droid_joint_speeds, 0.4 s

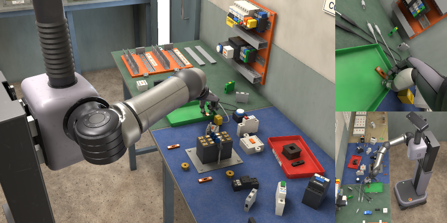R joints 97 -9 49 57 79 45 -100, 613 117 20, 0 0 -100, 100 1 0, 8, tips 12 24 105, 13 53 105, 5 37 62, -8 34 56. Torso joints 802. Base. Camera -148 -757 792, 46 70 -55, 83 -55 0

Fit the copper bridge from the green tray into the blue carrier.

[-0.02, -0.01, -0.01, -0.02, -0.01, -0.01, 0.00, 0.92, -0.002, 0.007, 0.002, 0.000, -0.007, 0.000, 0.000, 0.000, 0.000, 0.000, 0.000, 0.000, 0.000, 0.000, 0.000, 0.000]
